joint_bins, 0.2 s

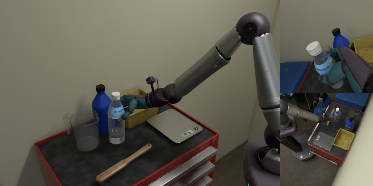R joints 48 31 30 112 143 26 -97, 634 -115 184, 66 59 -47, 67 -74 0, 54, tips 15 12 124, 21 80 125, 4 83 125, -13 81 122, -28 77 109. Torso joints 771. Camera 398 719 787, 14 -85 -51, -99 -14 -3

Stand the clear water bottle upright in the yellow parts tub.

130 125 131 127 125 124 133 106 128 128 128 128 128 128 128 128 128 128 128 128 128 128 128 127
